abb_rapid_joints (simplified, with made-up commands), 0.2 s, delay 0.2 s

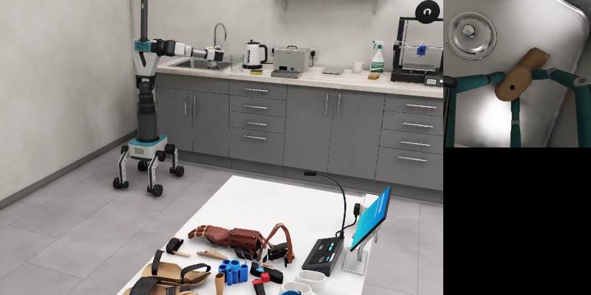R joints 78 55 -73 82 -111 73 -54, 698 -325 40, 33 -2 -94, -15 -99 -3, 43, tips 0 -28 199, 26 13 198, -25 11 198. Torso joints 260. Base. Camera -3180 -1826 930, 88 32 -35, 35 -94 0
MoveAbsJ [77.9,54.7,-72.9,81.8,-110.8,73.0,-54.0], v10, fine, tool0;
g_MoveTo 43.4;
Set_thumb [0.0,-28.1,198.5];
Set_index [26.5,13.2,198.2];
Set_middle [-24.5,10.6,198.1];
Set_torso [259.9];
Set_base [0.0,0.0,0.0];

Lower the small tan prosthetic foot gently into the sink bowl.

MoveAbsJ [78.3,54.5,-72.9,81.5,-110.5,73.8,-54.2], v10, fine, tool0;
g_MoveTo 46.5;
Set_thumb [0.0,-29.3,198.7];
Set_index [27.9,14.4,198.7];
Set_middle [-25.6,10.7,198.2];
Set_base [-0.1,0.0,0.0];
